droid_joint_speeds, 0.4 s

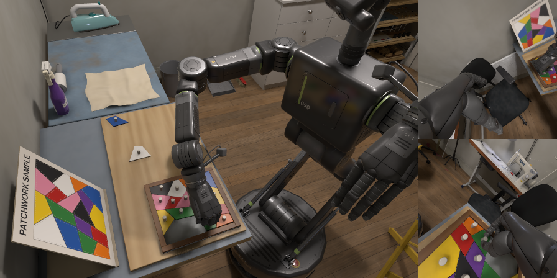R joints 88 21 -98 77 110 -48 -38, 513 21 39, 0 0 -100, 11 99 0, 1, tips 15 35 124, 16 58 126, 7 44 67, -10 41 60, -22 40 53. L joints 121 63 -68 113 92 -105 50, 389 282 396, 0 0 -100, -100 0 0, 96, tips 15 12 123, 21 -106 124, 4 -106 125, -13 -107 122, -28 -104 102. Torso joints 283. Camera 810 354 819, -45 -55 -71, -80 60 5

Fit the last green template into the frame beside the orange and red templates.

[0.02, 0.00, 0.01, 0.01, 0.00, -0.02, 0.01, 0.96, -0.001, -0.018, 0.004, -0.001, 0.020, 0.004, 0.000, 0.000, 0.000, 0.000, 0.000, 0.000, 0.000, 0.000, 0.000, 0.00, 0.00, 0.00, 0.00, 0.00, 0.00, 0.00, 0.00, 0.000, 0.000, 0.000, 0.000, 0.000, 0.000, 0.000, 0.000, 0.000, 0.000, 0.000, 0.000, 0.000, 0.000, 0.000, 0.000]
